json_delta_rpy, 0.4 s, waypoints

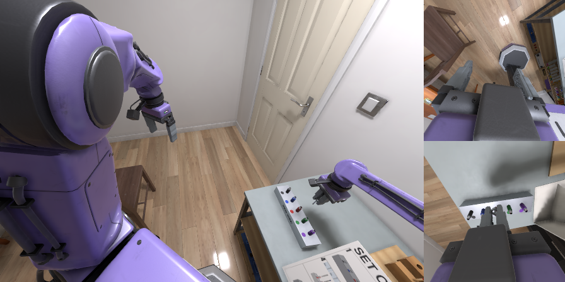R 595 -215 161, -1 0 -100, -78 -63 1, 13. L 382 411 422, 0 0 -100, 0 -100 0, 94. Base. Camera 122 42 762, 63 37 -68, 51 -86 0

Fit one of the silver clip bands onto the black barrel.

{"right": {"position": {"x": 43.3, "y": 100.1, "z": -12.1}, "rotation": {"roll": 0.4, "pitch": -0.3, "yaw": -1.5}, "grip": 0.00}, "left": {"position": {"x": 0.0, "y": 0.3, "z": 0.0}, "rotation": {"roll": -0.1, "pitch": 0.0, "yaw": 0.0}}, "base": {"forward": 0.2, "left": 0.0, "turn_left": 0.0}}
